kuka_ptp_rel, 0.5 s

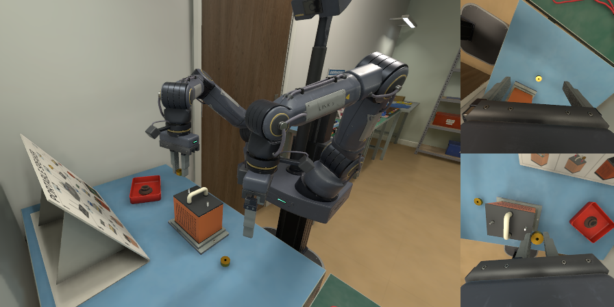R joints 8 46 49 71 -49 90 -154, 538 -108 182, 0 0 -100, 27 -96 0, 25. L joints -11 31 2 79 -21 75 -46, 520 169 177, 1 0 -100, 91 42 0, 110. Torso joints 446. Base. Camera 859 395 499, -67 -63 -40, -70 71 6

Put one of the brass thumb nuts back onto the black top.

R: PTP_REL {A1 -2.90, A2 1.50, A3 0.91, A4 0.00, A5 -0.76, A6 0.43, A7 -4.27}
R: GRIP(19.1)
